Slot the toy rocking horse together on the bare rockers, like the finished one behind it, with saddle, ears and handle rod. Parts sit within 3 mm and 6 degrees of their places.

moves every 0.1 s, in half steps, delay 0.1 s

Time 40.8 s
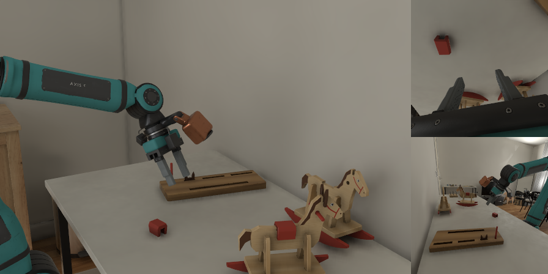C518 R485633564541588478551498586060

R409552460500534504500
R434558462500524504500
R460560467
R486552476499506503500
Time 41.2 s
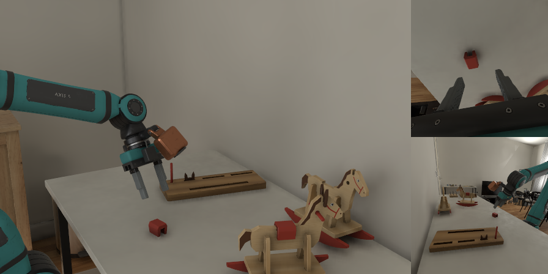C518 R468641557533589468571499570060

R499540483
R504526490
hold
hold
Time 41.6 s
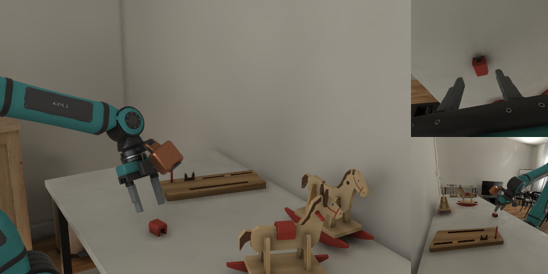C518 R466649553531589467573500568060

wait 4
R502504499
hold
hold
hold
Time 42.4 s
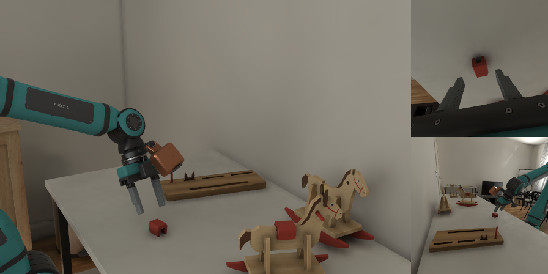C518 R467649553531589467573500568060

R506510498
R508522494
R515542489
R519556483
R520560481
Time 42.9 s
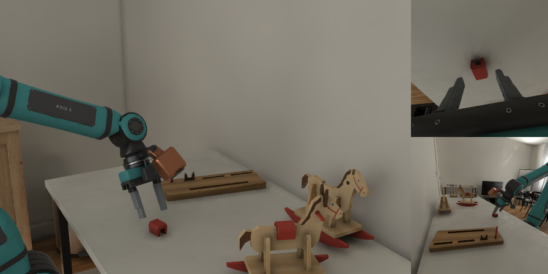C518 R468653552531589467573500568060

R518552482502500499500
R514538486
R509526490
R504514494
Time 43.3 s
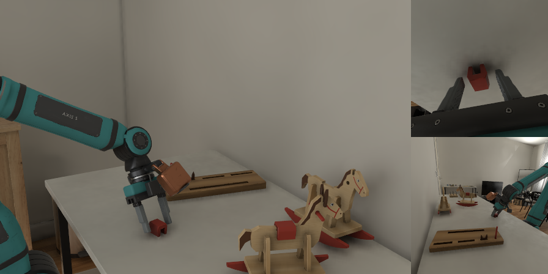C518 R471661549531589467573500568060

hold
hold
R499502498500500500460
R499502498500500500460
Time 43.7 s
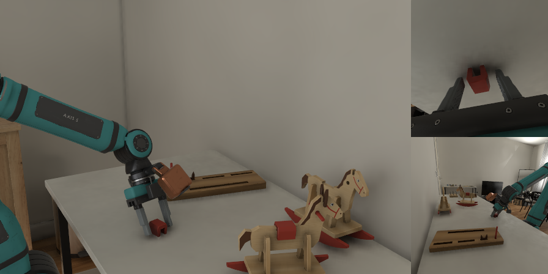C518 R472662549531589467573499568058

R499502498500500500460
R500502500500500500490
R500502500500500500490
R500502500500500500490
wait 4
R500488500
R504470498
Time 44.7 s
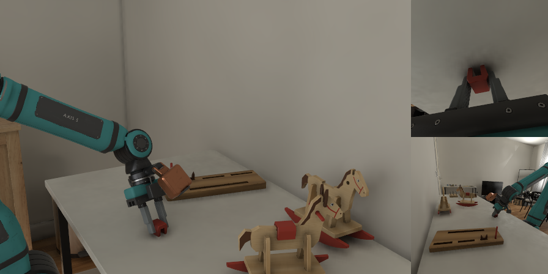C518 R472662549531589467573500568033

R523448499
R548432500500502500500
R584426499500504500500
R617422499500506500500
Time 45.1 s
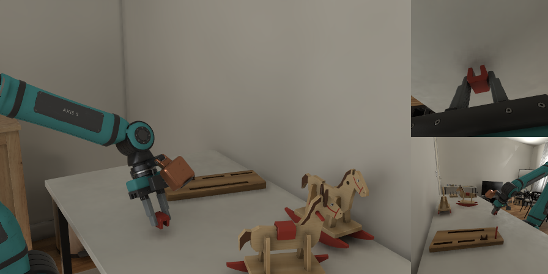C518 R473657549531589468573499568033

R638428499498508501500
R649434498497510499500
R653440497497512499500
R655442498499512498500
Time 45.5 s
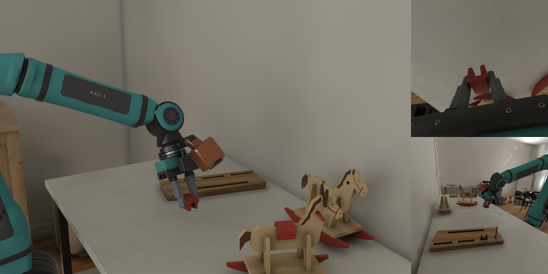C518 R495642549529590466576500565033

R655444498499512498500
R655444498499510498500
R655448498499510498500
R654450496499510498500
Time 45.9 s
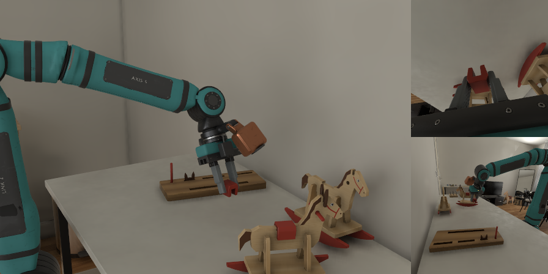C518 R518634549527589464580500560033

R655454498499512498500
R657456497499512498500
R658462499499512498500
R655468498499510498500
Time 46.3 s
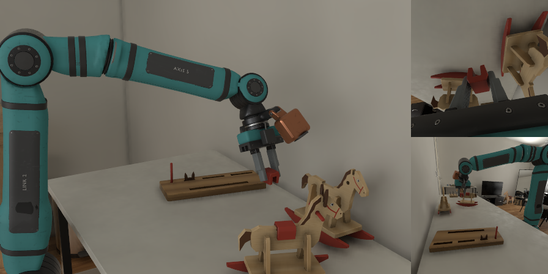C518 R548624548524589462584500554033

R644476498499508498500
R630486500
R604498500499504498500
R575510499
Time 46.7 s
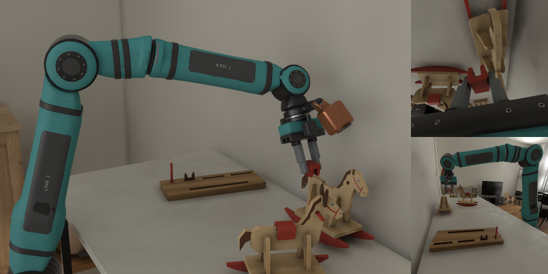C518 R573620548522589461587500549033

R543520499
R520524500
R504518500
hold
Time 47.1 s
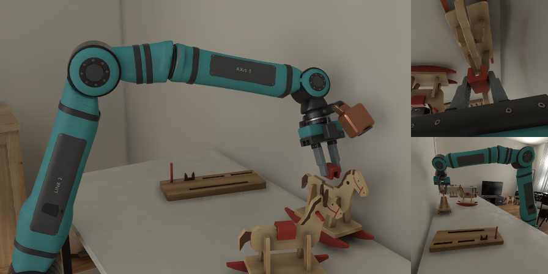C518 R584622548522589460588500548033

R496502500
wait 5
R496498500
hold
hold
